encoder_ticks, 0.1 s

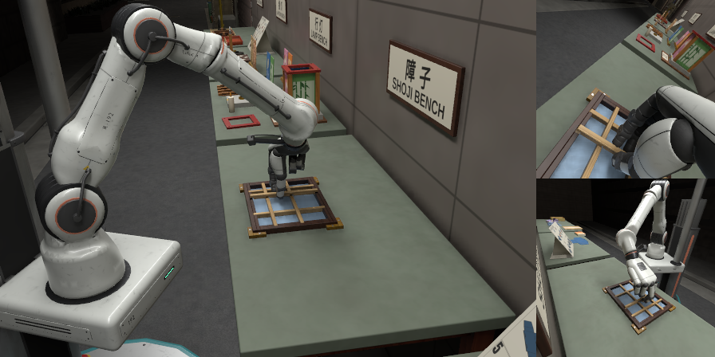R joints -47 26 104 37 57 -117, 337 503 37, -6 1 -100, -40 91 4, 5, tips 21 51 177, 33 77 178, 9 78 178, -14 61 79, -31 60 72. Torso joints 322. Camera 680 -669 634, -28 87 -42, 96 29 -4
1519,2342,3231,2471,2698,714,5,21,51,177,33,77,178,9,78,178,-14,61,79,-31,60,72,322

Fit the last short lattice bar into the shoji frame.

1519,2348,3233,2478,2692,707,0,22,64,173,33,72,176,8,72,176,-14,61,79,-31,60,72,322
